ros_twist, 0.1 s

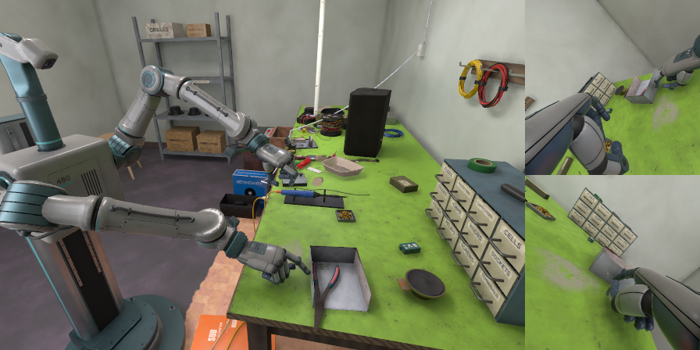R 765 52 1, 36 8 -93, 91 19 37, 0, tips 33 78 94, 29 110 115, 6 29 74, -8 26 69, -19 29 64. L 687 255 140, 31 5 -95, -93 24 -29, 20, tips 16 -21 105, 17 -76 105, 6 -36 87, -9 -32 79, -18 -32 70. Camera 939 -384 521, -41 80 -44, 90 44 -3

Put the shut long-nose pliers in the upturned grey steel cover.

right_twist: {linear: {x: 0.008, y: 0.009, z: -0.009}, angular: {x: 0.00, y: 0.00, z: 0.00}}
right_gripper: {position: 0.000}
right_thumb: {thumb_x: 0.000, thumb_y: 0.000, thumb_z: 0.000}
right_index: {index_x: 0.000, index_y: 0.000, index_z: 0.000}
right_middle: {middle_x: 0.000, middle_y: 0.000, middle_z: 0.000}
right_ring: {ring_x: 0.000, ring_y: 0.000, ring_z: 0.000}
right_little: {little_x: 0.000, little_y: 0.000, little_z: 0.000}
left_twist: {linear: {x: 0.000, y: 0.000, z: 0.000}, angular: {x: 0.00, y: 0.00, z: 0.00}}
left_gripper: {position: 0.020}
left_thumb: {thumb_x: 0.000, thumb_y: 0.000, thumb_z: 0.000}
left_index: {index_x: 0.000, index_y: 0.000, index_z: 0.000}
left_middle: {middle_x: 0.000, middle_y: 0.000, middle_z: 0.000}
left_ring: {ring_x: 0.000, ring_y: 0.000, ring_z: 0.000}
left_little: {little_x: 0.000, little_y: 0.000, little_z: 0.000}
